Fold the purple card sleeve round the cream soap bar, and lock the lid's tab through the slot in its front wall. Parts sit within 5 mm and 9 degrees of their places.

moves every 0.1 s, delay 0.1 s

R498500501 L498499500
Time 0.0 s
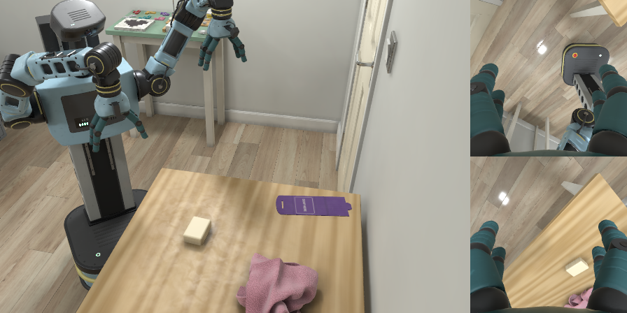C536 R421653483500600500588500548112t519434631i519566631m481566631r481434631e353620510 L490629557500600500412500452112t519566631i519434631m481434631r481566631e460611617

R499498500 L498497501
R499493500e501494500 L499492501e500493499
R499485500e501486500 L499485501e501486499
R498477501e500478500 L499477500e501478499
R498470501e502475500 L498470500e500473497
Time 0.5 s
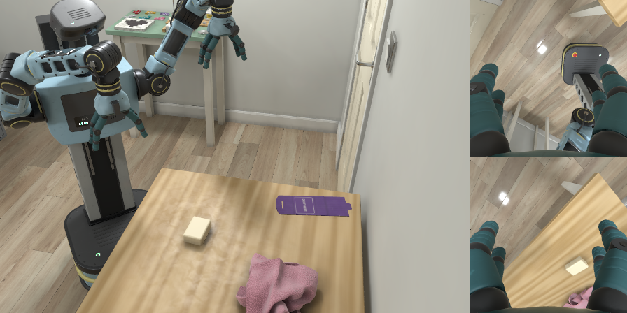C536 R421651483500600500588500548112t519434631i519566631m481566631r481434631e353618510 L490627557500600500412500452112t519566631i519434631m481434631r481566631e460610617

R498466501e504474501 L498466500e499471496
R499468501e504474501 L498467500e499471497
R499470501e502474500 L499470501e500472498
R499472500e501473500 L499472501e500472499
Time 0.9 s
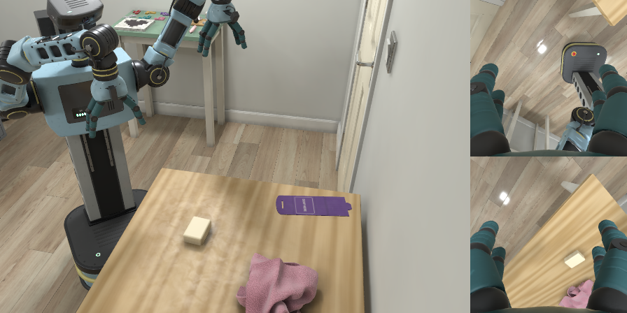C536 R421640483500600500588500548112t519434631i519566631m481566631r481434631e353609510 L490617557500600500412500452112t519566631i519434631m481434631r481566631e460600616

R498471500e501473500 L498471501e500472499
R498472500e501473500 L498471500e500472499
R498472501e501473500 L498471500e500472499
R498472501e501473500 L498472500e501473499
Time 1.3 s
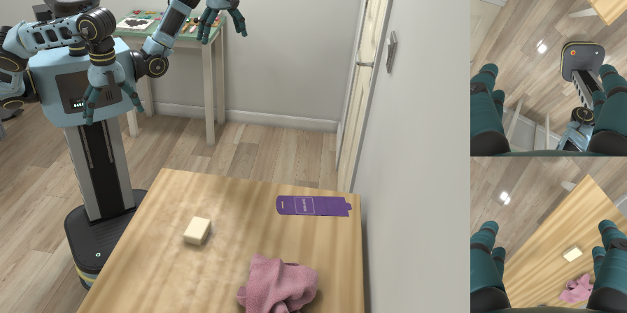C536 R421630483499600500588500548112t519434631i519566631m481566631r481434631e354598510 L490606557500600500412500452112t519566631i519434631m481434631r481566631e460589616

R498472501e501473500 L499472501e501473499
R498473500e501474499 L498473501e501473500
R498475500e500473499 L498475501e501473501
R499480500e498474498 L498480500e502475503
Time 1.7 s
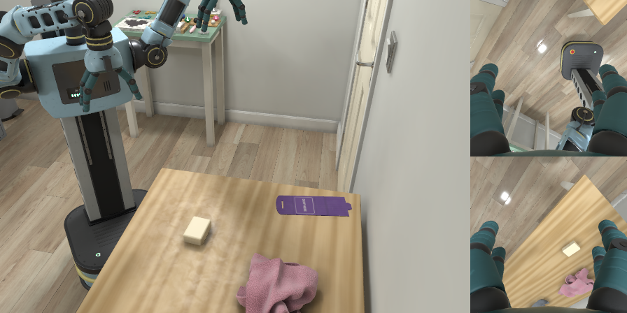C536 R421622483499600500588501548112t519434631i519566631m481566631r481434631e353591510 L490598557500600500412500452112t519566631i519434631m481434631r481566631e460582616

R499487501 L499487500
R498494501
hold
hold
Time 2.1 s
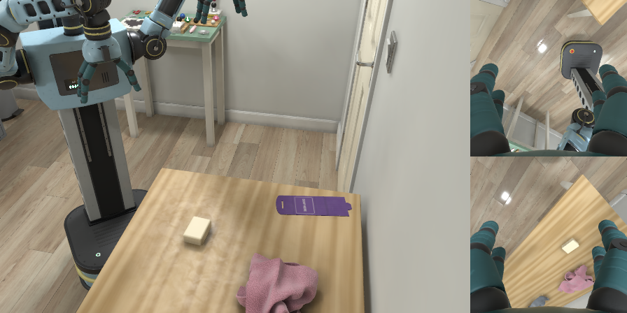C536 R421617483499600500588501548112t519434631i519566631m481566631r481434631e353584510 L490593557500600500412500452112t519566631i519434631m481434631r481566631e460576617

hold
hold
L498498502
L500498504498499500500
L503497507495498500500
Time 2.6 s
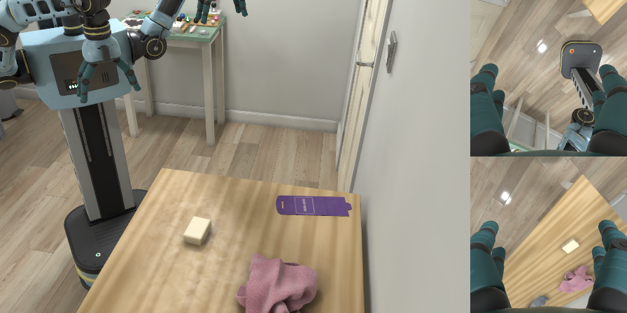C536 R421617483499600500588501548112t519434631i519566631m481566631r481434631e353584510 L490593557500600500412500452112t519566631i519434631m481434631r481566631e460576617

L507496512492496499500e500504515
L511495517489494499500e499506522
L515494521485493500500e499509528
L518494524482492500500e500514533
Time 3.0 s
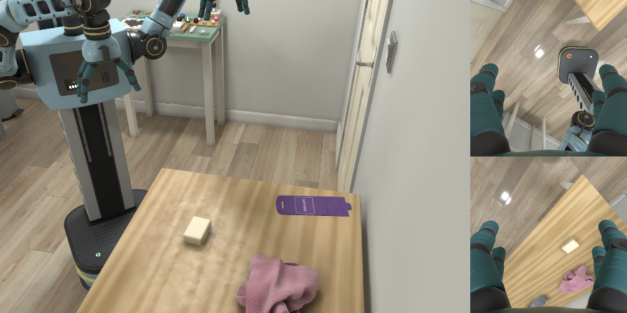C536 R421617483499600500588500548112t519434631i519566631m481566631r481434631e353584510 L492592560500600492414497449112t519566631i519434631m481434631r481566631e460577622

L521495527478491501500e501519538
L523497528476491502500e502525541
L524500528473491502500e504532542
L524502525471492503500e506538541
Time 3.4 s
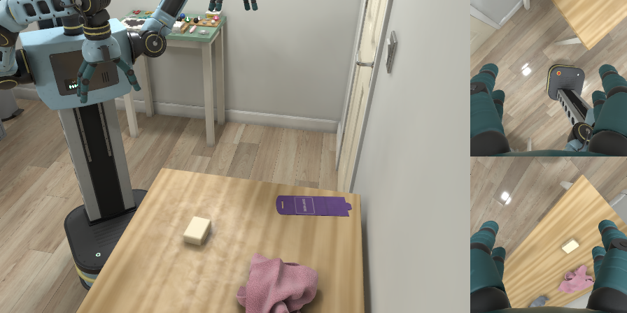C536 R421617483500600500588500548112t519434631i519566631m481566631r481434631e353584510 L499591568501595469420482443112t519566631i519434631m481434631r481566631e461583634

L524504520469493504500e508544539
L523505513467494505500e511549534
L520506505466496506500
L517504495466499506500
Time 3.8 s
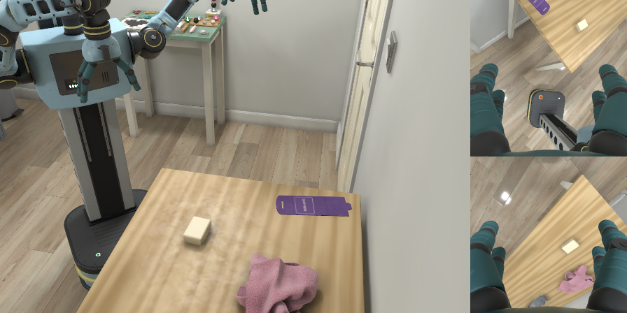C536 R421617483500600500588500548112t519434631i519566631m481566631r481434631e353584509 L508592574501578438426459447112t519566631i519434631m481434631r481566631e463597648

L511501482466502508500e522556509
L501502461469506513500e532557493
L483508431475513522500e545554471
L466519407486517528500e550546454
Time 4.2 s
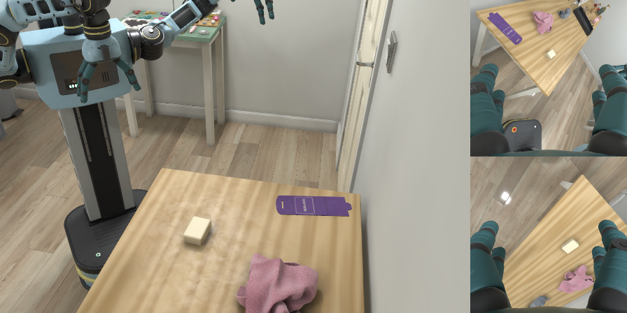C536 R421617483500600500588500548112t519434631i519566631m481566631r481434631e353584509 L513593569494548413431435469112t519566631i519434631m481434631r481566631e470616652

L460532402497516528500e544532450
L462542412506511523500e531518457
L466548427511507518500e521508465
L467550439513504514500e515504470
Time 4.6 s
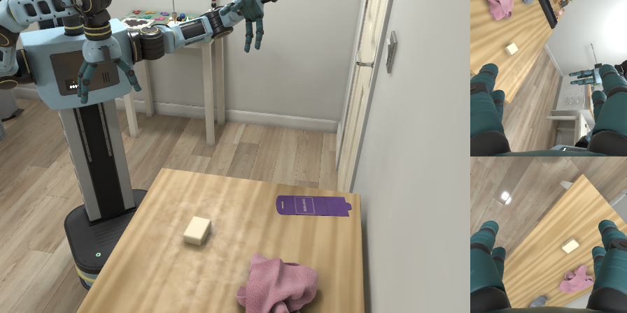C536 R421617483499600500588501548112t519434631i519566631m481566631r481434631e353584510 L502601539466533412451414486112t519566631i519434631m481434631r481566631e484628637

L467550447514502512500e512502471
L467549452515501509500e510501472
R499500500e501500499 L468547459515501506500e508492477
Re503503500 L469545466514500504500e505487480
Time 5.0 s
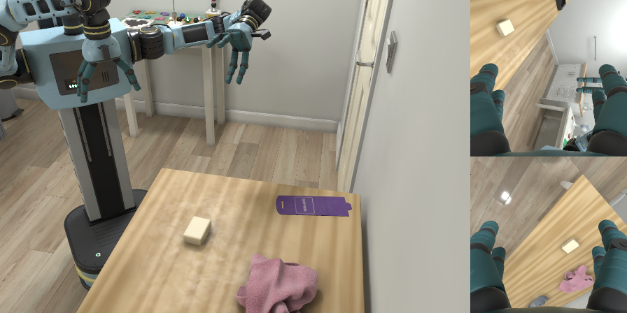C536 R421617483500600500588501548112t519434631i519566631m481566631r481434631e352583510 L491618519457541419464410474112t519566631i519434631m481434631r481566631e489629627

L472542474514499502500e503484484
L476540480514498501500e502484486
L483535486512497500500e501485489
L486530490510497499500e501488489
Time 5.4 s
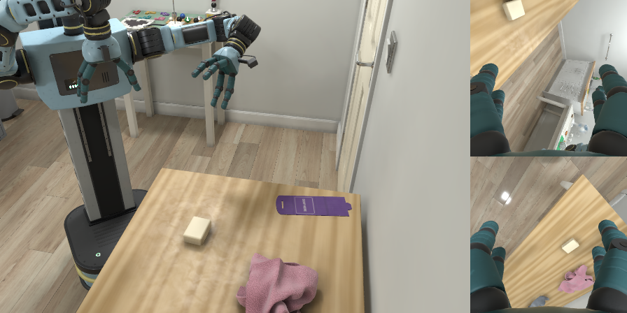C536 R421617483499600500588501548112t519434631i519566631m481566631r481434631e353584510 L482632509455551427467414460112t519566631i519434631m481434631r481566631e491625621

L490525493509497499500e500488493
L492520496507498498500e500490493
L494515498505498499500e500493495
L496510499504499499500e500495497
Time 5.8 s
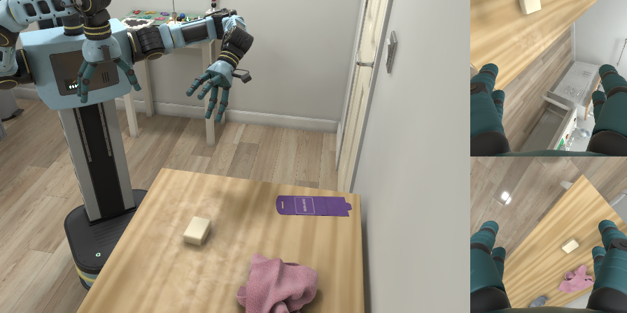C536 R421617483499600500588501548112t519434631i519566631m481566631r481434631e353584510 L478642506457559431468419451112t519566631i519434631m481434631r481566631e491621619

Le500497498
hold
L498500501
hold
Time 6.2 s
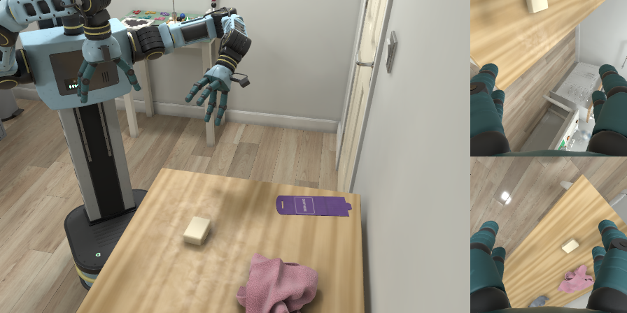C536 R421617483499600500588501548112t519434631i519566631m481566631r481434631e353584510 L478645505458561433468421448112t519566631i519434631m481434631r481566631e491620618

hold
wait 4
L498498501
hold
hold
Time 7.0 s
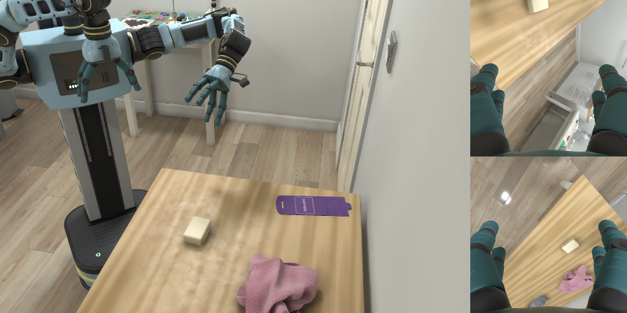C536 R421617483499600500588501548112t519434631i519566631m481566631r481434631e353584510 L477645506458562433468421447112t519566631i519434631m481434631r481566631e491620618

hold
hold
B503499504
B512495513
B524491526
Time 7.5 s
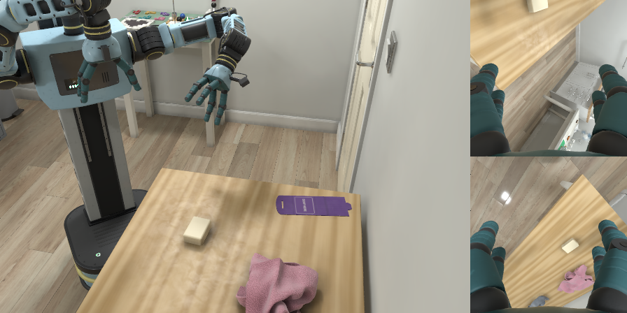C536 R421617483500600500588501548112t519434631i519566631m481566631r481434631e353584509 L478644506459562433468421447112t519566631i519434631m481434631r481566631e491620618

L499501497 B535488537
B544485546
B549483552
B551482556
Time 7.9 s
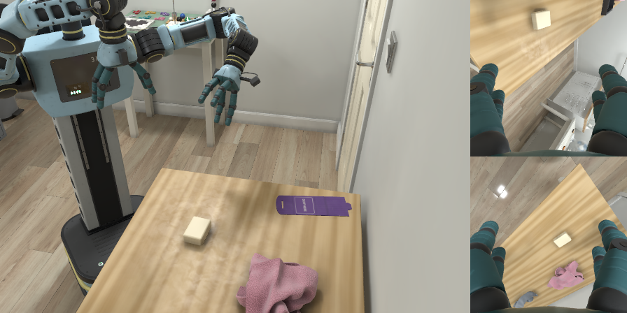C536 R434617475500600500583500556112t519434631i519566631m481566631r481434631e364584494 L488644503466562429474421444112t519566631i519434631m481434631r481566631e490620616

B550483555
B547484550
L498499501 B540486542
B530489532
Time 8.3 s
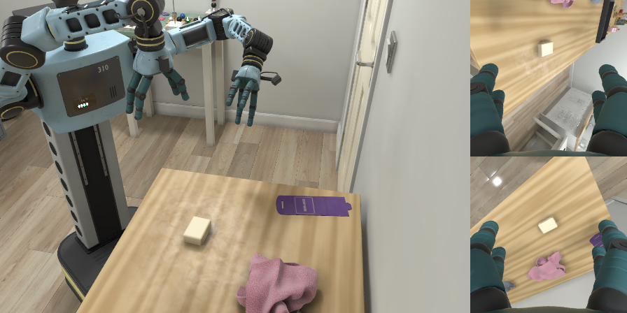C536 R456617465499600500572501569112t519434631i519566631m481566631r481434631e383584473 L505645502477562425483421441112t519566631i519434631m481434631r481566631e488620614

B518494520
hold
hold
hold
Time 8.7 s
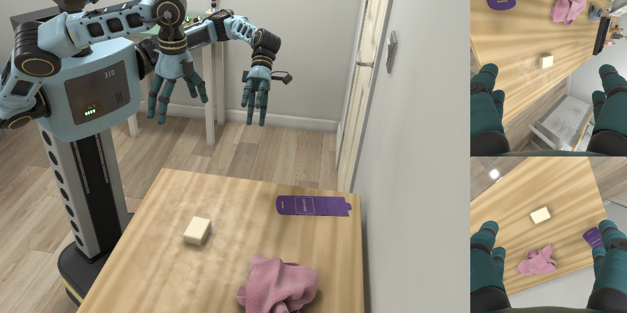C536 R466617462499600500568500574112t519434631i519566631m481566631r481434631e392584466 L512645502482562423487421440112t519566631i519434631m481434631r481566631e488620613

hold
hold
hold
hold
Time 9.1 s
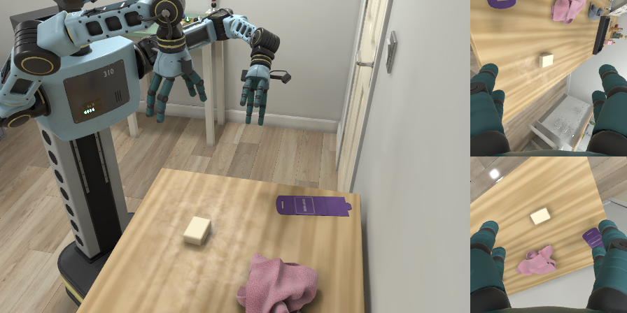C536 R466617463500600500568500573112t519434631i519566631m481566631r481434631e392584466 L512645502482562423487421440112t519566631i519434631m481434631r481566631e488620613

hold
R500518494499496498500t500508500i500492500m500492500r500508500e497506486 Lt500492500i500508500m500508500r500492500
R503537486498492497500t500512500i500488500m500488500r500512500e494509476 Lt500488500i500512500m500512500r500488500
R505552480498489496500t500511500i500489500m500489500r500511500e492511470 Lt500489500i500512500m500512500r500488500
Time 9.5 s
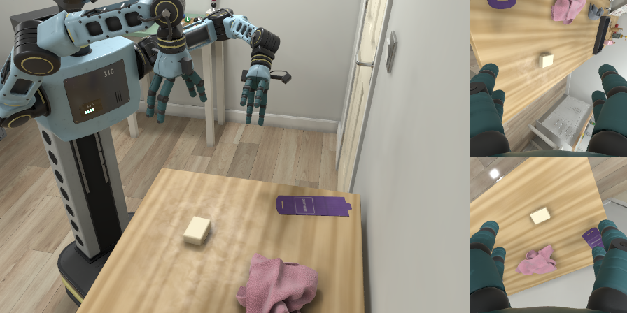C536 R466618463500600499567500574112t519436631i519564631m481564631r481436631e392584465 L512644503482562423487421440112t519564631i519435631m481436631r481564631e488620613

R505556479498488495500t500505501i500491502m500491502r500509502e492511472 Lt500489500i500511500m500511500r500489500
R505556481498488495500t500502500i500498500m500498500r500502500e494513475 Lt500489500i500511500m500511500r500489500
R505556481498487495500t500507501i500490501m500490501r500510501e496515478 Lt500499500i500501500m500501500r500499500
R505556481497487495500t500500499i500501499m500501499r500499499 Lt500494500i500512500m500512500r500489500
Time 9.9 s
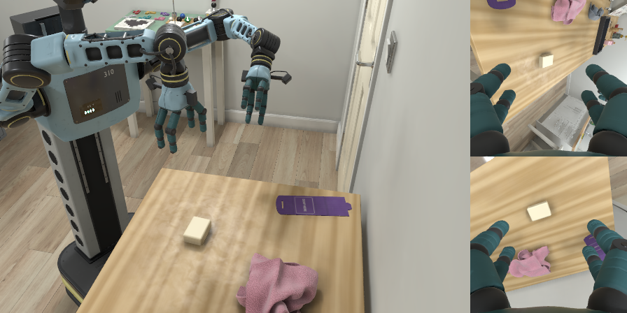C536 R468636456505600497557499582090t519446632i519553632m481553632r481447632e389588455 L512645502482562423487421440082t519549631i519450631m481450631r481550631e488620613

R506556480497487495500t500505500i500491500m500491500r500509500 Lt500496500i500504500m500504500r500496500
R506557479497488495500t500497499i500504499m500504499r500496499 Lt500496500
R506557479498488495500i500504499m500504499r500496499e503522483 Lt500496500i500506500m500506500r500494500
R505557480498488495500e503522485 Lt500488499i500520498m500520498r500480498
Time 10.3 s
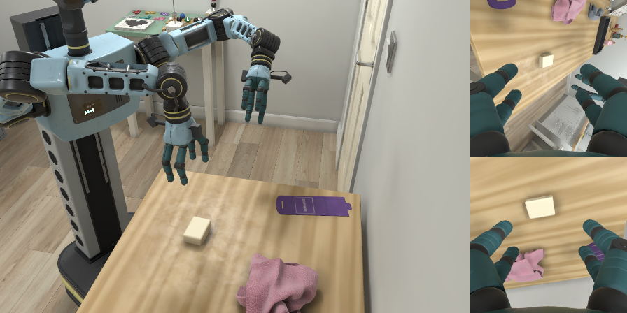C536 R471655449510599495544500590081t519450632i519547632m481547632r481453632e389594449 L512644502482562423487421440071t519544631i519456632m481456632r481544632e488620613

R505554481497488495500 Lt500497500i500505500m500505500r500495500
R503538487 Lt500503500i500495500m500495500r500505500
R501520492 Li500489500m500489500
hold
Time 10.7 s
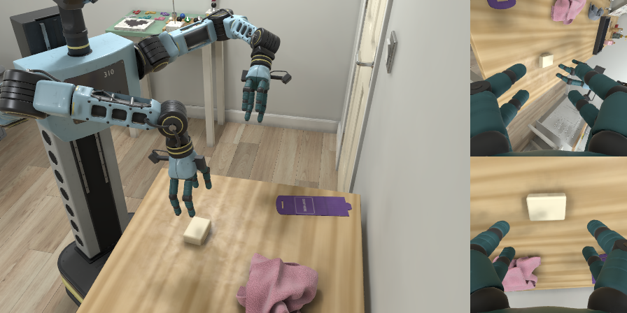C536 R473673443515599495532500595089t519447631i519553631m481553631r481447631e390601444 L512645502482562423487421440058t519539631i519464631m481464631r481536631e488620613

R498501499500499499500
hold
hold
hold
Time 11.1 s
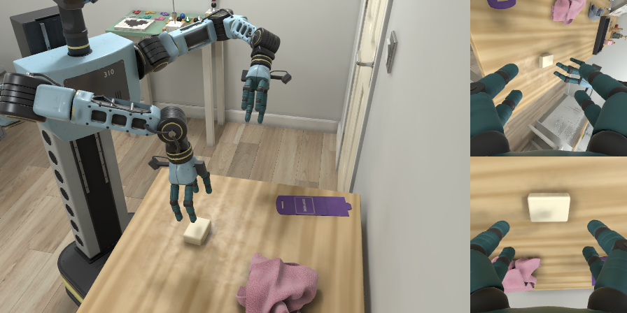C536 R473674443517598495531500595089t519447631i519553631m481553631r481447631e390602443 L512644502482562423487421440069t519542631i519457631m481457631r481542632e488620613

hold
hold
R498498501
hold
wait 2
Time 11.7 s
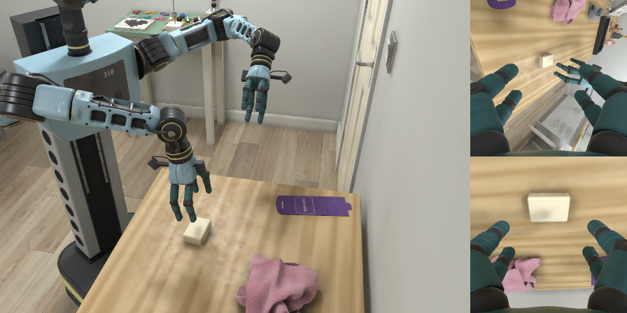C536 R473674443517598495530500595089t519447631i519553631m481553631r481447631e389602443 L512644502482562423487421440069t519543631i519457631m481457631r481543632e488620613

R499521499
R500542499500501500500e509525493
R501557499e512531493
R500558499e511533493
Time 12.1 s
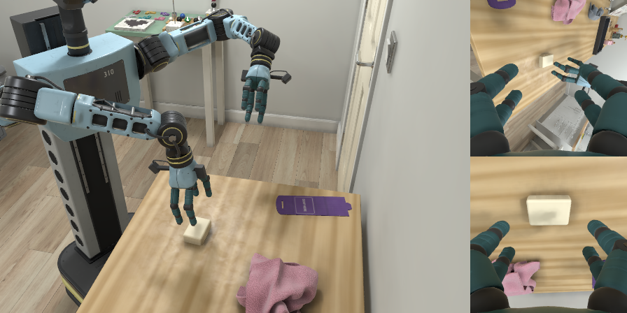C536 R473679443517598495531500595089t519447631i519553631m481553631r481447631e390604442 L512644502482562423487421440069t519543631i519457631m481457631r481543632e488620613

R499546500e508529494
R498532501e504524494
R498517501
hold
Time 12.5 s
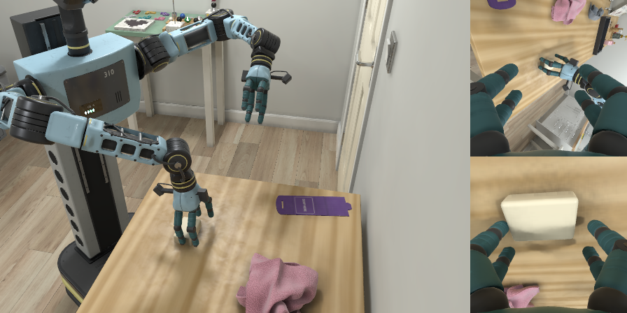C536 R474696442516599495531500595090t519447631i519553631m481553631r481447631e393614440 L512645502482562423487421440069t519543631i519457631m481457631r481543632e488620613

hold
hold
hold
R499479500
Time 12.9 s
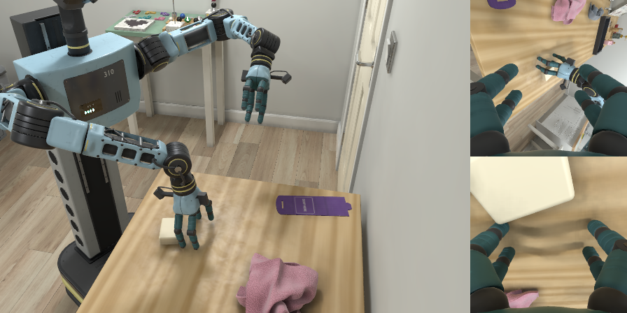C536 R474698443517598495531500595090t519447631i519553631m481553631r481447631e393616439 L512645502482562423487421440069t519543631i519457631m481457631r481543632e488620613

R499459500
R499444500e491476503
R498439500e492475504
R498438500e493476506
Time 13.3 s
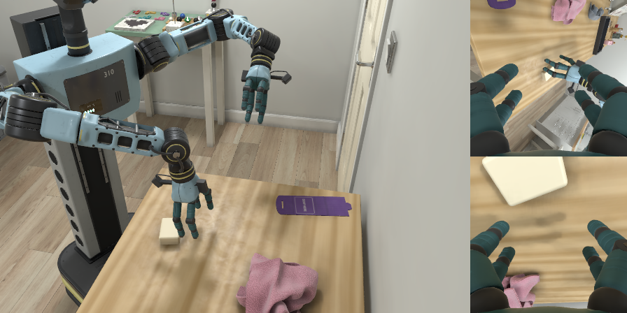C536 R474686442517598494531500595090t519447631i519553631m481553631r481447631e391611439 L512645502482562423487421440069t519543631i519457631m481457631r481543632e488620613

R499438500e494478507
R499438500e496480508
R499441500e498482509
R498457501
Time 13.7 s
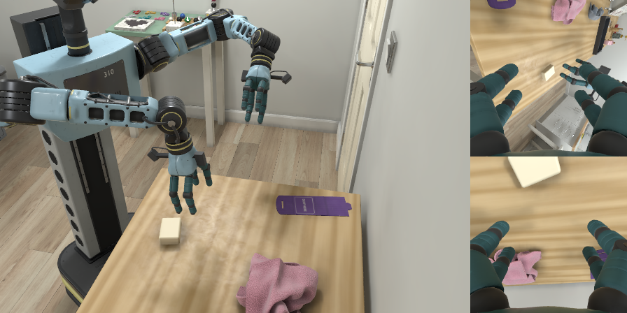C536 R474665442517598495531500595090t519447631i519553631m481553631r481447631e388603441 L512644502482562423487421440069t519543631i519457631m481457631r481543632e488620613

hold
hold
hold
hold
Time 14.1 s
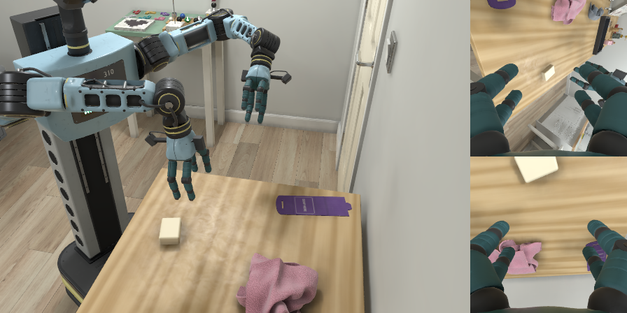C536 R474657443517598495531500595090t519447631i519553631m481553631r481447631e388600443 L512645502482562423487421440069t519543631i519457631m481457631r481543632e488620613

hold
R487512501500493500500
R476524501500487500500
R467534502500482500500
R464537502500481500500e472508479
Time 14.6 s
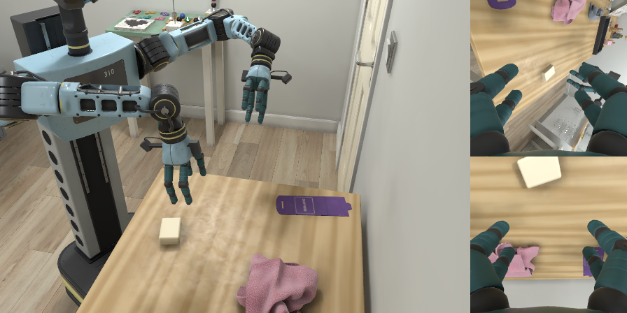C536 R470662443517598496523500597090t519447631i519553631m481553631r481447631e385600441 L512645502482562423487421440069t519543631i519457631m481457631r481543632e488620613

R463538503500481500500
R465536503500482500500
R474525503500487501500
R485513501
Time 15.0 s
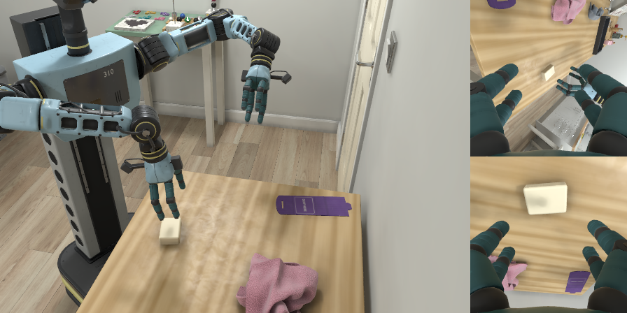C536 R458674444518598499502501600090t519447631i519553631m481553631r481447631e375603434 L512644502482562423487421440069t519543631i519457631m481457631r481543632e488620613

hold
R498501500
hold
hold
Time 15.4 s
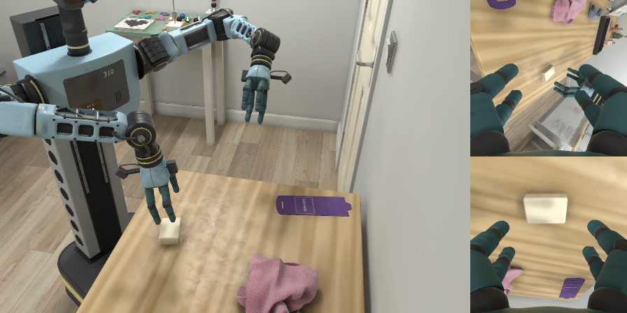C536 R456676444517599500498501600090t519447631i519553631m481553631r481447631e373605432 L512645502482562423487421440069t519543631i519457631m481457631r481543632e488620613

R499519497501500500500
R500538495e508516496
R500552495e511521496
R499551497e511520497
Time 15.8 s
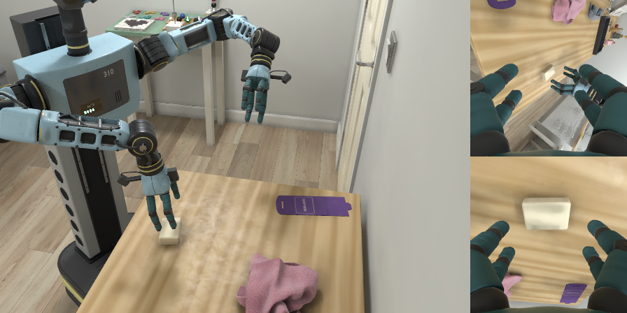C536 R456684443517599501498500600090t519447631i519553631m481553631r481447631e374607431 L512644502482562423487421440069t519543631i519457631m481457631r481543632e488620613

R498541499e509517498
R498528500e506513498
R499516500e504508499
Re502503500
